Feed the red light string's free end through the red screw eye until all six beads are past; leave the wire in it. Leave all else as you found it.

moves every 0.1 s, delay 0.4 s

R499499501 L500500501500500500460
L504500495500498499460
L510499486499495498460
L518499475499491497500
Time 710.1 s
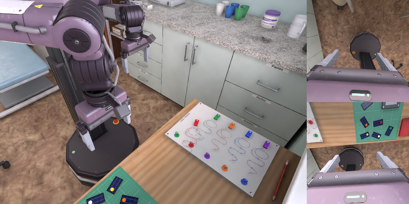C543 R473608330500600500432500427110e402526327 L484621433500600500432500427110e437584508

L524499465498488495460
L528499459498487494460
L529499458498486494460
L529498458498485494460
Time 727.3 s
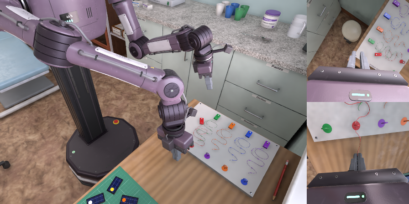C543 R521654336512599488572483433001e444555355 L561629406532594491474500403012e485616469

R478499478503500503500
R478500479502500503500
R479501480502500503500 L499499501
R481500481502500502500
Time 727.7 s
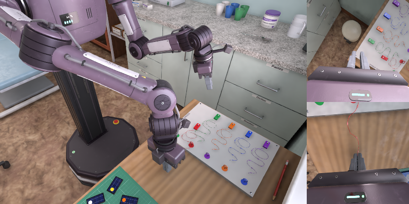C543 R512654326507599493573490432001e440554350 L561629406532594491474500403012e485616468

R484501485502500501500
R486501489501500501500
R488502491501500502500
R488502491
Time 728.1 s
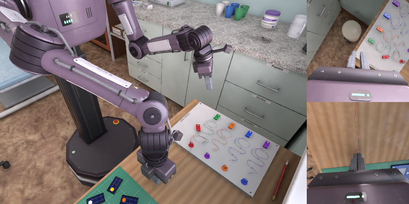C543 R504655317503600497573495432001e437555348 L561629406532594491474500403012e485616469

R489502492501500501500
R488501491
R492500496
R496499499500500500500
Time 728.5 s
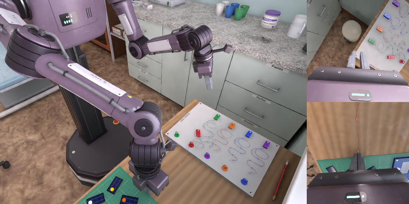C543 R499656311501600499573499432001e437556347 L561629406532594491474500403012e485616469

R498499502
hold
hold
R497499501500500500524
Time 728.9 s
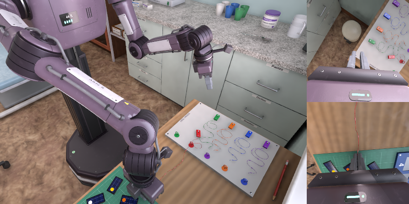C543 R495657308500600500573500432001e436557347 L561629406532594491474500403012e485616469

hold
hold
hold
hold
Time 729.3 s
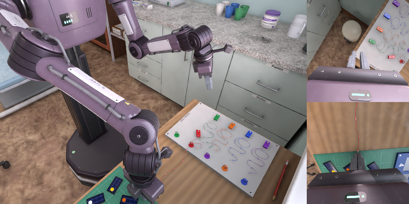C543 R496657308500600500573500432001e437557347 L561629406532594491474500403012e485616469

hold
R497498502
R497493502
R498485502
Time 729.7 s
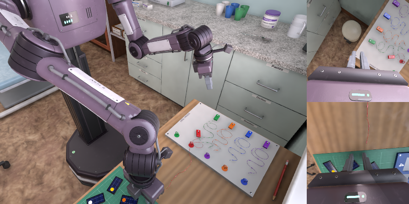C543 R496657308500600500573500432025e437558348 L561629406532594491474500403012e485616469

R498474502
R497466502
R497462501
R497462502
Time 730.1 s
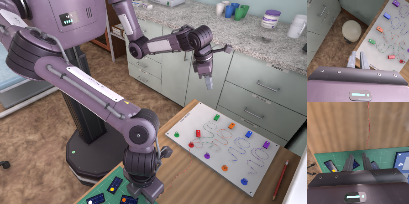C543 R496653308500600500573500432025e436555346 L561629406532594491474500403012e485616469

R497467502
R497475502
R498486502
hold
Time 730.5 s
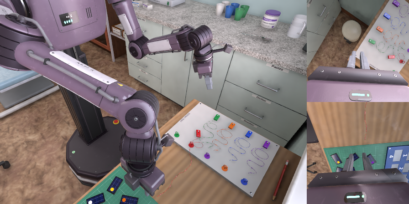C543 R496638308500600500573499432025e432545342 L561629406532594491474500403012e485616469

R498499501
hold
R498499501
hold
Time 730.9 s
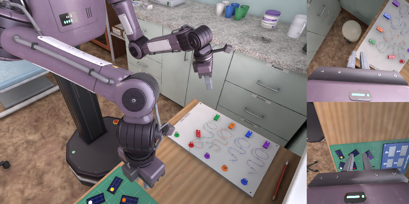C543 R495632308500600500573500432025e431541341 L561629406532594491474500403012e485616469

L498501498
L497504489501499502500
L495508479501498505500
L492514467501497508500
L491518460502496509500
L490518457502496510500
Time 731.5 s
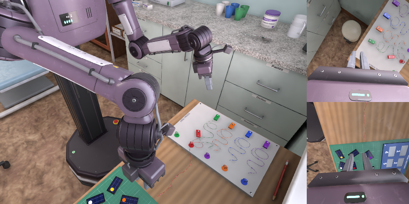C543 R495631308500600500573500432025e431541341 L561630404531595492474500403012e486615468

L490517457501496510500
L489517456501496510500
L490517459502496509500
L491516464501497509500
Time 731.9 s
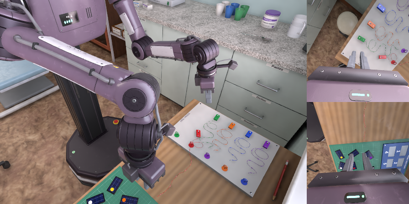C543 R495632308500600500573500432025e431541341 L557638388518598496480500402012e491610456

L493515472500498507500
L495515484500499504500
L497515494
L499515500
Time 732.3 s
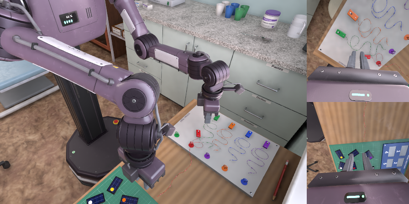C543 R495632308500600500573500432025e431540341 L553646368502600500486500401012e495599441

L498513502
L493507502
L487501503
L484499503
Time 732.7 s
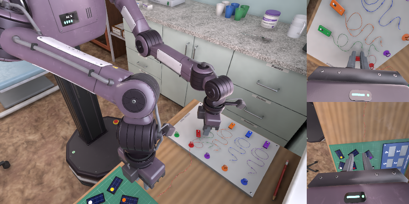C543 R495632308500600500573500432025e430540341 L552653365500600501487501401012e497594437

L484499503
L485499503
L488497503
L495489503
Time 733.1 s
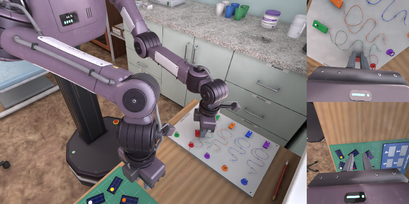C543 R495632308500600500573500432025e430540341 L547655365500600500486500401012e494598439

L502479504
L507471510
L508466516
L509464520
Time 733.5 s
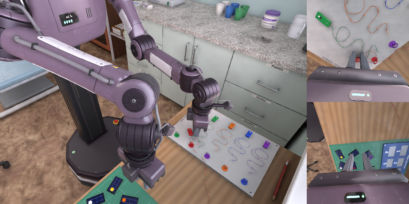C543 R495632308500600500573500432025e431541341 L543653366500600500487500401012e491601441

L508465521
L507471518
L505479512
L502489506
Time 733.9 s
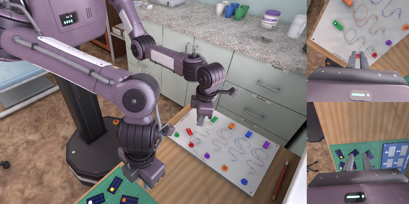C543 R495632308500600500573500432025e431541341 L547639372500600500487500401012e491602442

hold
hold
hold
hold
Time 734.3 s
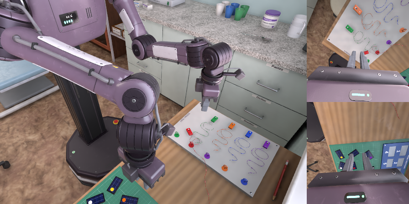C543 R495632308500600500573500432025e431541341 L550630377500600500487500401012e492602443

hold
L499499502
hold
hold
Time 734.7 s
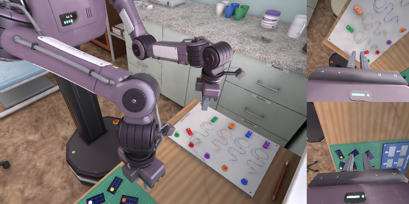C543 R495632308500600500573500432025e431541341 L549630377500600500487500401012e492602443

hold
hold
hold
hold
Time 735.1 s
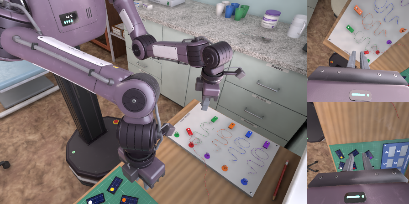C543 R495632308500600500573500432025e431541341 L549630377500600500487500401012e492602443

done
